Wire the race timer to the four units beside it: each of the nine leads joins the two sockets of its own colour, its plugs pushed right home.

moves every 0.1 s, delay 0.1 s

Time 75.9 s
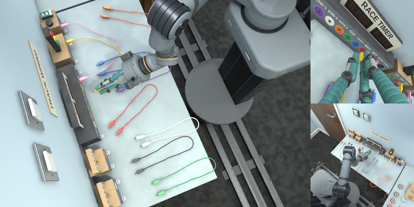C574 R445746336416547473455412485014e506652355

R482519525500494500500
R485526515
R489523506500498500500
R495513501
R499505500
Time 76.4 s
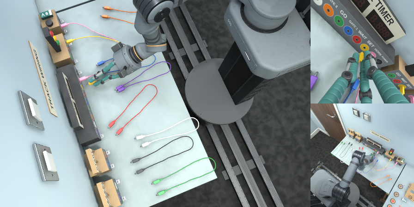C574 R438756344418547468456412483014e498662366

hold
hold
hold
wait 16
R494500497
R489500494
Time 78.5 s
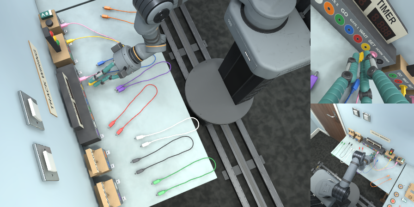C574 R438756344418547468456412483014e497662366

R488500494
R491500496
R493500497
R492499497
R489498495
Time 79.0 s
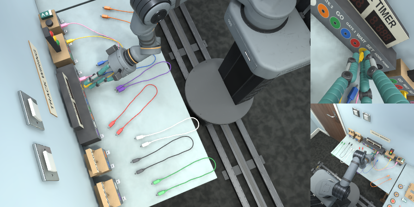C574 R433756341418547468456412483014e495662366

R486497493
R485497492
R486496492
R485496492
R487496492
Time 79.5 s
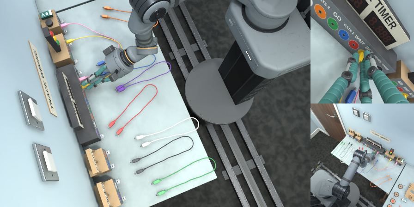C574 R432756341419550469454413482014e494660365

R492498495
R497499498
R498500498
hold
R498499498
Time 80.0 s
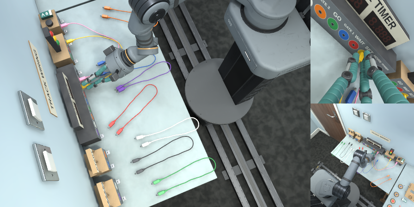C574 R432756341418548468456412482014e495662365

hold
hold
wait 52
R500500500500500500500
hold
hold
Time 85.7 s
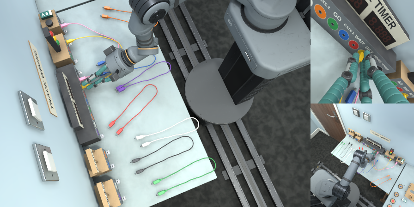C574 R432756341418548468455412482014e495661365

hold
R500500500500500500510
R500500500500500500507
hold
hold
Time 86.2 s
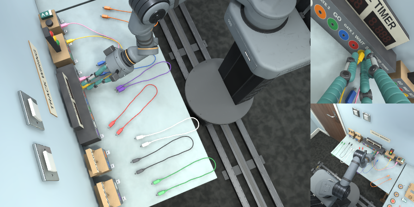C574 R432756341418548468456412482021e495662365

hold
R508493503499500501500
R518484508
R527477518
R530475527
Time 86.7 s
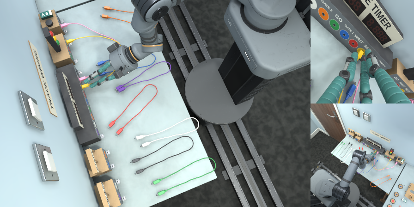C574 R439750344418547468456412483021e498656367

R531483536
R531493542500501500500
R531503545
R530510545
R526518539
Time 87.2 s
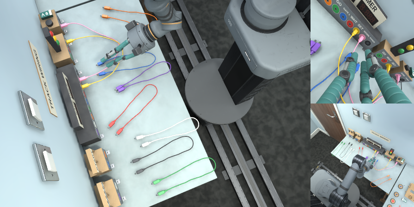C574 R455748366418547469456412483021e503655383

R521523531500501500500
R513518518
R505508506500500500500
hold
hold
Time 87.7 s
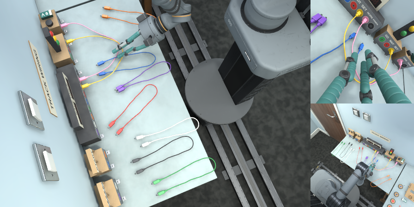C574 R461754374417547469456412484021e504664391

R492502498500499500505
R483504495500498500500
R477506492500497500500
R475507491500496500500
R476508491500495499500
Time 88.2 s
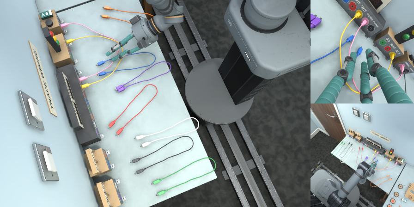C574 R452757371418546466457411482026e500665393

R478509493501496499500
R484511495501497500500
R491512496500498500500
R496510498
R498507499500499500474
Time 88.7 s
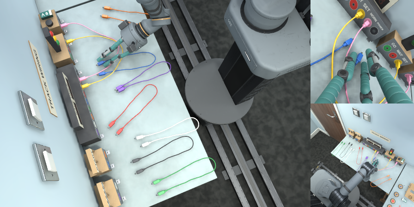C574 R445762369420547462458412480026e496669395

R500505500
R499504501
hold
hold
hold
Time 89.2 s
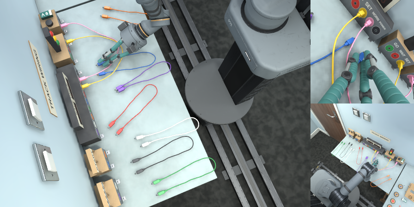C574 R445763368421547461458412479014e495670396

hold
hold
hold
hold
hold
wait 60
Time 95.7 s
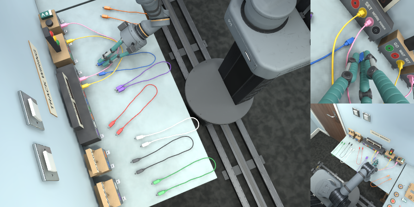C574 R445763369421547461458412479014e495670396

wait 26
R501487501
R502472501500500500500
R503457500498497501500
R503449500495495502500
R503445500493493503500
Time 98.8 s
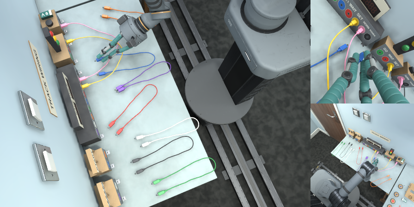C574 R446747369422545457459411480014e497655399

R503445501493493504500
R504444500493493504500
R504444500493493504500
R503444500493494504500
R503444500493494505500
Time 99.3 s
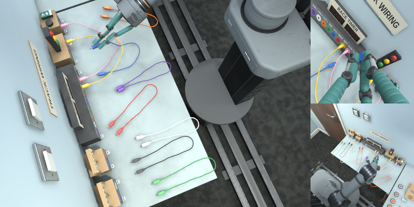C574 R448718369425534443467406487014e505633411

R502444498493494506500
R501444495492495507500
R499444490492495507500
R498446487492496507500
R496447484492496508500
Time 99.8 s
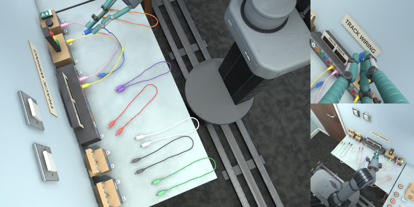C574 R448688365428518433478402497014e515617414

R495448481492497509500
R495448480493497509500
R495448480493498509500
R495448481493499509500
R495448481493499509500
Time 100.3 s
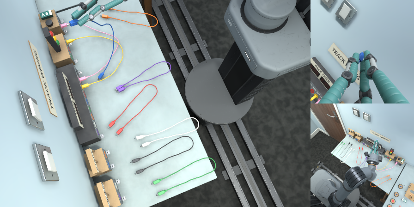C574 R445660355429498429494401509014e523608409

R497449478494499509500
R499452475494500509500
R504459468495501508500
R508468461496501507500
R514481455497501506500
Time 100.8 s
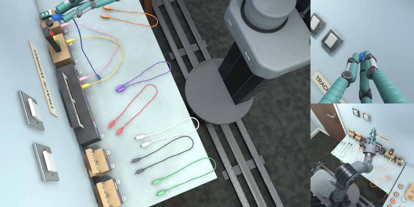C574 R446636340431481430508402518014e530601401

R519494452498502505500
R522504453499502504500
R524511454501502503500
R524515454502502502500
R523516454502502501500e507510463
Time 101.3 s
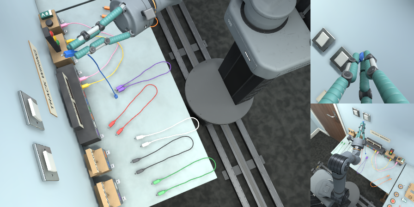C574 R458638314430476433516403518014e530603382

R523517454503502499500
R523517455505502498500
R522516456506502497500
R519515461506502496500
R512509476
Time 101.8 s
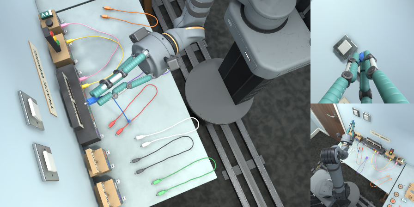C574 R469647290427485434513401509014e537606364

R504502492501501499500
hold
hold
hold
hold
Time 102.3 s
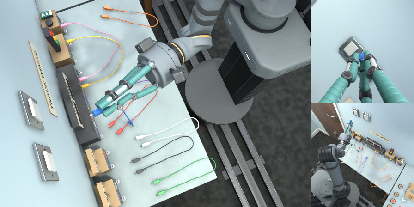C574 R470648288426486434512401508014e537606363

hold
hold
hold
hold
hold
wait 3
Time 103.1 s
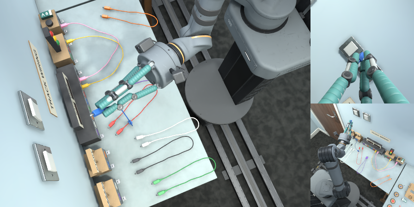C574 R470647289426486434512401508014e537606363

hold
hold
hold
hold
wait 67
R510510505503503494500
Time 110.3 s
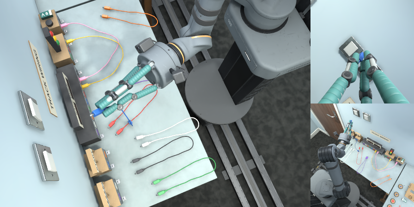C574 R470647288426486434512401508014e537606363

R520520510506506488500
R524521511506507488500
R522520509506506490500
R519520509506505491500
R519519508505505492500
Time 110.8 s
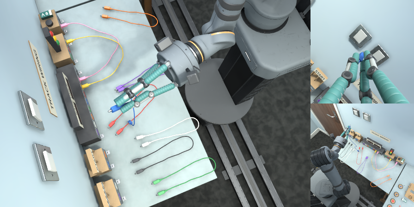C574 R481658294419507442494400497014e547601365

R520518509505504492500
R521518508506504492500
R520518508507504493500
R519518508507504493500
R519518509507504493500
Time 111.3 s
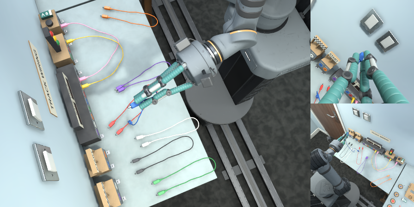C574 R492667298417524450480403487014e553599365

R519518509507504493500
R519518509507504494500
R519520510508504494500
R518530515511504493500
R516541521514505491500
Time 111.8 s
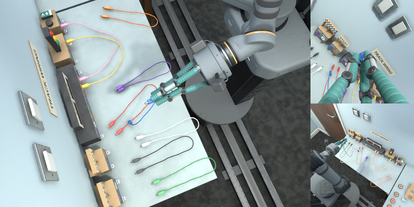C574 R502679304417540462467409475014e558599364

R507546524515505492500
R496547526515505493500
R485546525513505495500
R478543522511505497500
R471541519508505498500
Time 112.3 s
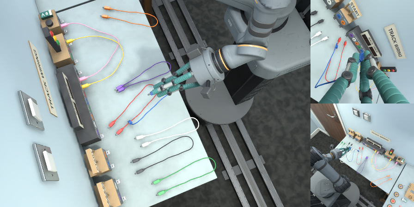C574 R498703317419556482456421457014e556606350

R467539515505504499500
R463536513502503501500
R461533511499503502500
R459532509496502502500
R459532507494501503500
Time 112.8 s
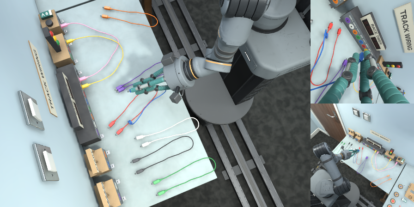C574 R479723324417555490454422458014e542624340

R459531507491499503500
R459531507489497502500
R459531507487496501500
R460532506486495500500
R462535503485493499500
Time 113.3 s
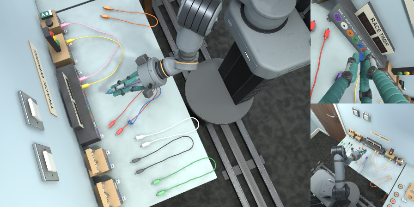C574 R457741328416549477457414472014e521646348

R466536500486492499500
R473531499491495499500
R481524498496498499500
R490513497
hold
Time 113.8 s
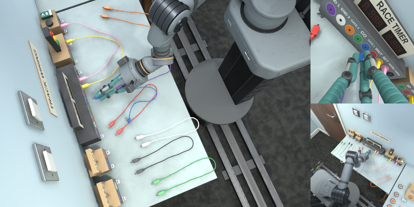C574 R445757328419547465457412481014e508663357

hold
hold
hold
hold
hold
R499499499
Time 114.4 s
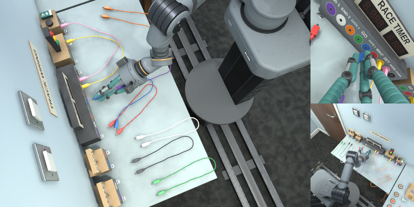C574 R445756328419547465457412481014e508662357

hold
hold
hold
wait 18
R495501498
R490502496
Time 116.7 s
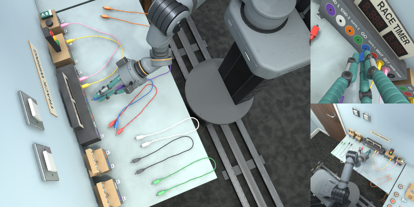C574 R444756328419547465457411481014e508663357

R489502496
R491500496
R492499497
R492499496
R489498495
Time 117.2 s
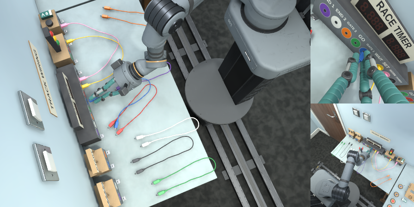C574 R439757326419547465457412481014e505663357

R484497493
R483496492
R483496492
R486496493
R487496494
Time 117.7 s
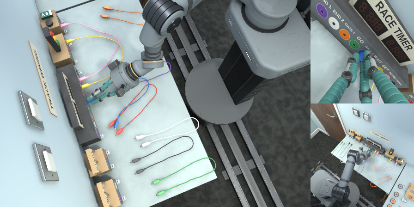C574 R438756326420549466455413480014e504662357

R492498496
R497499498
R499500499
hold
hold
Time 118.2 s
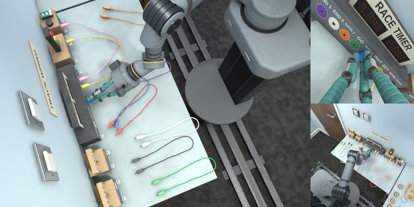C574 R438757326419547465457412481014e505663357

hold
hold
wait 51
R499499499500500500510
R499499499500500500507
hold
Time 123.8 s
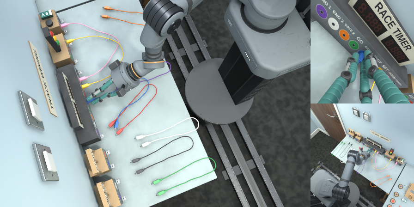C574 R437756325419547465457412481021e505663357

hold
hold
R507495502
R517488505500499500505
R523485505500495500500
R522487502500489500500
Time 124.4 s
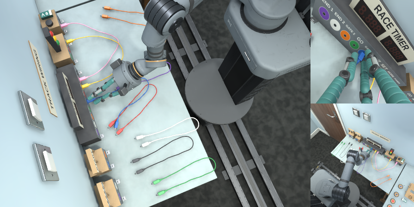C574 R442753326420547464457412481024e507658358

R519491498500485500500
R516495496500483500500
R514497494500482500500
R513499493500482500500
R512500492500482500500
